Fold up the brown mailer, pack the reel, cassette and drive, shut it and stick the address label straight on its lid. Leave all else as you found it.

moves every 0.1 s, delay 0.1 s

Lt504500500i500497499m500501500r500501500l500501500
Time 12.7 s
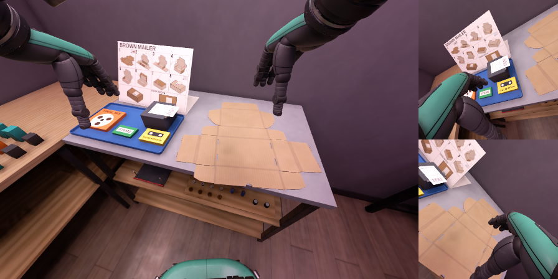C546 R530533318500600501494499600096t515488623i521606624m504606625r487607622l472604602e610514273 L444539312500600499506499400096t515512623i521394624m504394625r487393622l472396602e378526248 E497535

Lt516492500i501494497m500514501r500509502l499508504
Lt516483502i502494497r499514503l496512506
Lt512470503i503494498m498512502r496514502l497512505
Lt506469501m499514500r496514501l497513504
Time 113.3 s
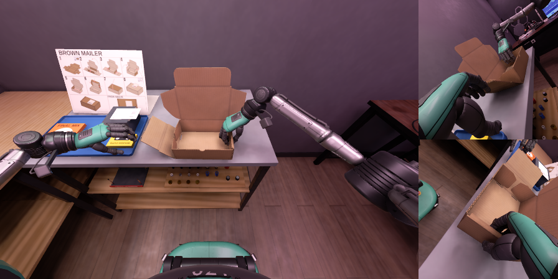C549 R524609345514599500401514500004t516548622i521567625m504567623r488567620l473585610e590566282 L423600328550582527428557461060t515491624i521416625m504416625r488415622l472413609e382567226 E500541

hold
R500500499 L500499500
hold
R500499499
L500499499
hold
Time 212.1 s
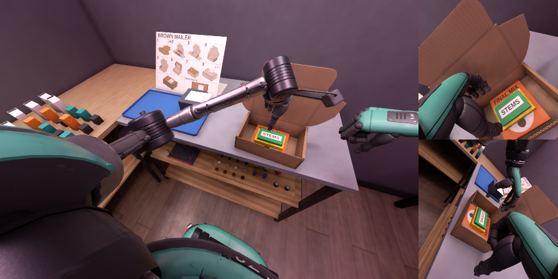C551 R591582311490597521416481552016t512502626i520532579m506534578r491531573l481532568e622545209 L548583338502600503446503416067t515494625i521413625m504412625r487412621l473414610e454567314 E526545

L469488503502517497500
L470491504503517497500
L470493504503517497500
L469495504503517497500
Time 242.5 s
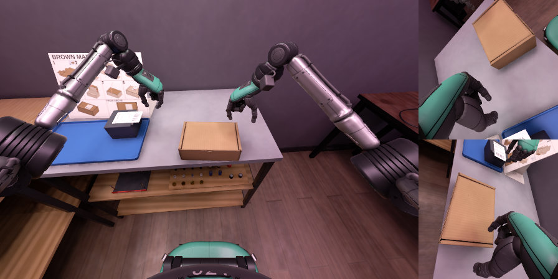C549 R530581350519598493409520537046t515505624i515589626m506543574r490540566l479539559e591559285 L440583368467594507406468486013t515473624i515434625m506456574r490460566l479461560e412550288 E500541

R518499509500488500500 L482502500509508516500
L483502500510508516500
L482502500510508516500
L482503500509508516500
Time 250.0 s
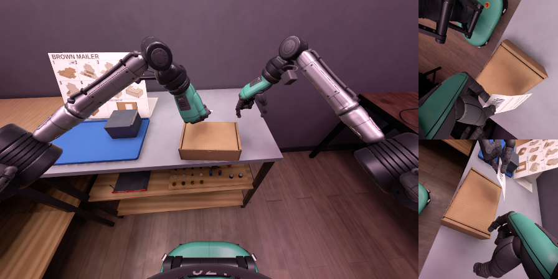C549 R538580354520598496404521520046t515505624i515589626m506543574r490540566l479539559e591557286 L494573344544559568492428569000t516460624i517448625m506455565r490458558l479459553e410553286 E500541

L507503497
hold
hold
L500511500
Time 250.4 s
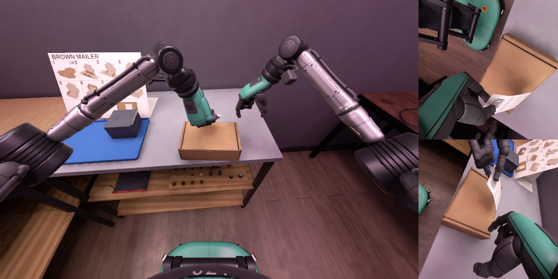C549 R538580354520598496404521520046t515505624i515589626m506543574r490540566l479539559e591557286 L500574342551559562500428569000t516460624i517448625m506455565r490458558l479459553e413554287 E500541

L500524500
L500530497
L499529493
L499528488
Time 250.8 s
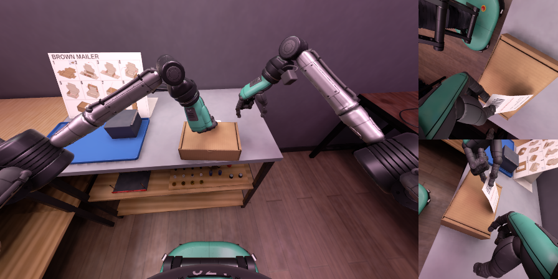C549 R538580354520598496404521520046t515505624i515589626m506543574r490540566l479539559e591557286 L500582342551559562499428569000t516460624i517448625m506455565r490458558l479459553e412557285 E500541

L499525487
L500515491
L500506496
hold
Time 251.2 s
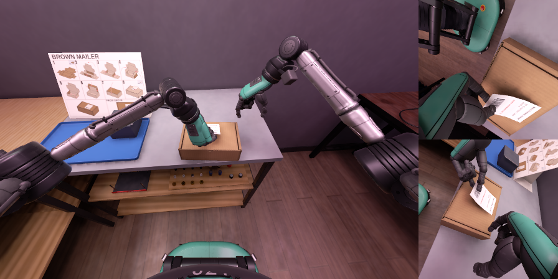C549 R538580354520598496404521520046t515505624i515589626m506543574r490540566l479539559e591557286 L500592337551559563499428569000t516460624i517448625m506455565r490458558l479459553e410562282 E500541

hold
R481506503
R463512506500501499500
R452517507
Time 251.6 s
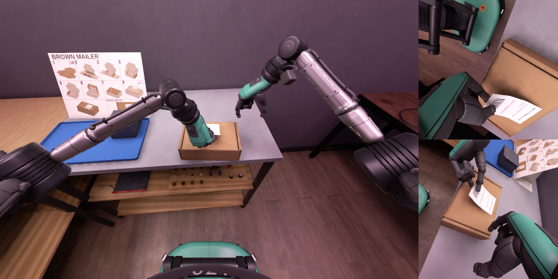C549 R533582354520598496404521520046t515505624i515589626m506543574r490540566l479539559e586558289 L499592337551559563499428569000t516460624i517448625m506455565r490458558l479459553e409562282 E500541

R452519505
R454521503
R459521501
R474514500
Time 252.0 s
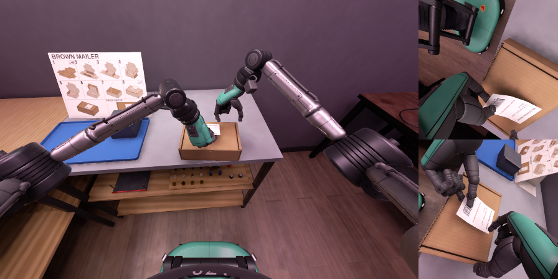C549 R516589356521598496405522521046t515505624i515589626m506543574r490540566l479539559e577559292 L500592337551559563499428569000t516460624i517448625m506455565r490458558l479459553e410562281 E500541

R489505500
hold
hold
hold
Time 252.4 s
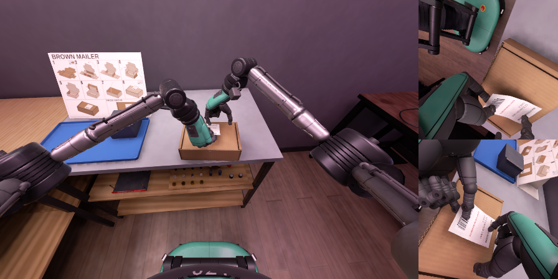C549 R509593356521598496405522521046t515505624i515589626m506543574r490540566l479539559e573560292 L500592337551559563499428569000t516460624i517448625m506455565r490458558l479459553e410562281 E500541

hold
hold
R500499499
hold
hold
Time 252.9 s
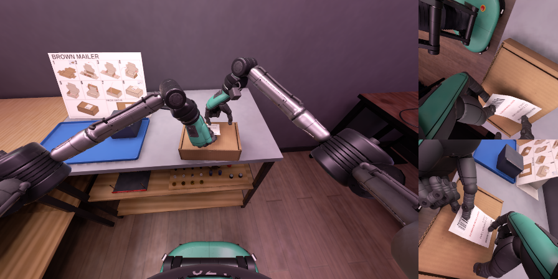C549 R509592356521598496405522521046t515505624i515589626m506543574r490540566l479539559e573560292 L500592337551559563499428569000t516460624i517448625m506455565r490458558l479459553e410562281 E500541

hold
R500503500e502498500
R500507500
R500508500
R500508499
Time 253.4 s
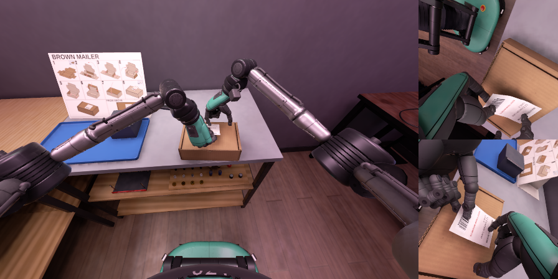C549 R509594356521598496405522521046t515505624i515589626m506543574r490540566l479539559e573560292 L500592337551559563499428569000t516460624i517448625m506455565r490458558l479459553e410562281 E500541

R500505499
Li501505499
Ri500502500 Li501504499
hold
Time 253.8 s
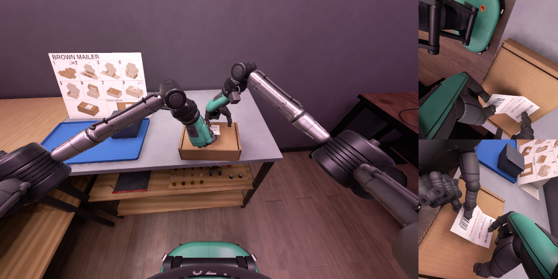C549 R509595356520598497404521521046t515505624i515588626m506543574r490540566l479539559e573561292 L500592337551559563499428569000t516460624i517448625m506455565r490458558l479459553e410562282 E500541

Li500503499
Ri500503500 Lt500499500i500501500
Ri500503499 Lt500501500i500499500
Lt500501500i500498500
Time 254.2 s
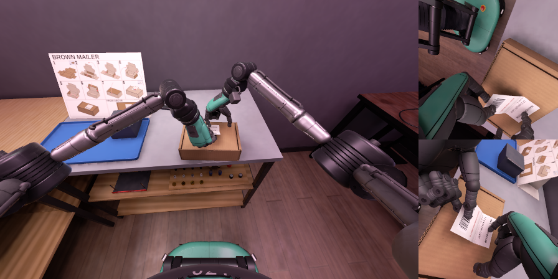C549 R509595356520598497404520521046t515505624i515588626m506543574r490540566l479539559e574561292 L500592337551559563499428569000t516461624i517448625m506455565r490458558l479459553e410562282 E500541

Lt500502500i500498500
Ri500503500 Lt500503500i499497500
Lt500506500i499492500m500500501r500501501l500501501
Ri500504501 Lt500512500i498484499m500500502r500500503
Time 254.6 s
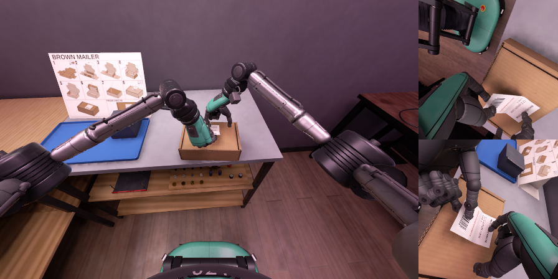C549 R509595356520598497404521521046t515505624i515588625m506543574r490540566l479539559e574561292 L500592337551559563499428569000t516463624i517446625m506455565r490458558l479459553e410562282 E500541

Lt499509500i498484499m500503505r500499504l501503503
Ri500504500 Li498487499m500502505r500500504l501502503
Li499492499m500500503l501502503
Ri499505499 Li499495500m500500502r500500502l500500502
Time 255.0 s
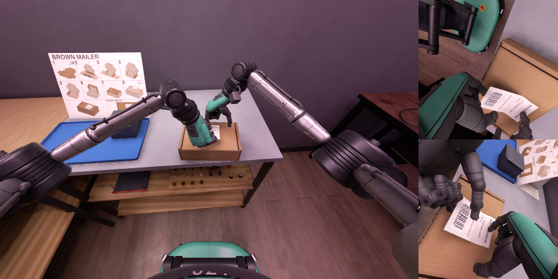C549 R509595356520598497404520521046t515505624i516588626m506543574r490540566l479539559e574561292 L499593338551559563499428569014t515473624i515431624m506458569r490458562l479461556e410562282 E500541

Lm500499504r500500502
Li499499501l500500501
Li499500501r500501501l500500501
Ri499505500 Li499502501l500500501
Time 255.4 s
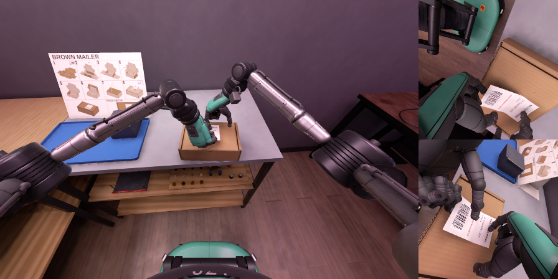C549 R509595356520598497404520521046t515505624i515588625m506543574r490540566l479539559e574561292 L499592338551559563499427569016t515474624i515428625m506457573r490458564l479462558e410562282 E500541

Li500505500r500501501
Li501505500l500499501
Ri499505499 Lr500501501
Li500502500
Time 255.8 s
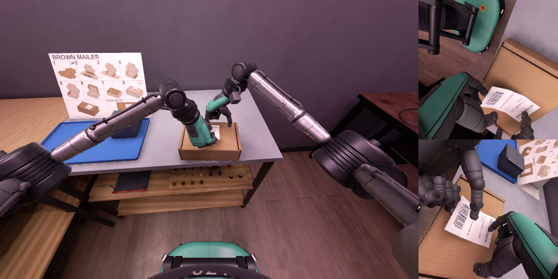C549 R509595356520598497404520521046t515505624i515589626m506543574r490540566l479539559e574561292 L500592337551559563499428569015t515474624i515431625m506456574r490459566l479462559e409562282 E500541

hold
hold
R500505501
hold
Ri499506499 L500500499
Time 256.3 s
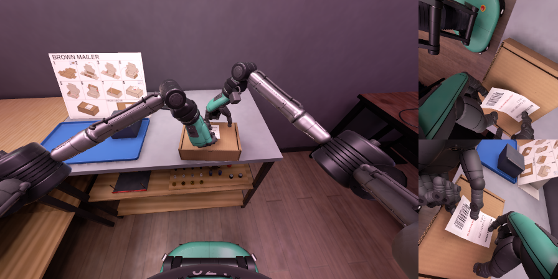C549 R509595356520598497404520521046t515505624i515589625m506543574r490540566l479539559e573561292 L500592337551559563499428569014t515474624i515432625m506456574r490460566l479461559e409562282 E500541

L499499490
L499497480
L499493475e489496495
L499489476
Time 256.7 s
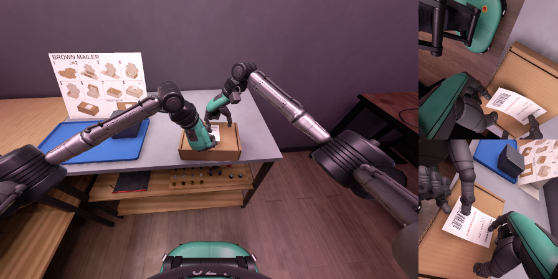C549 R509595356520598497404520521046t515505624i515589625m506543574r490540566l479539559e573561292 L499591330551559563499428569014t515474624i515432625m506456574r490460566l479461559e407561280 E500541

L499483479
L500481484
L500487491
L500495497
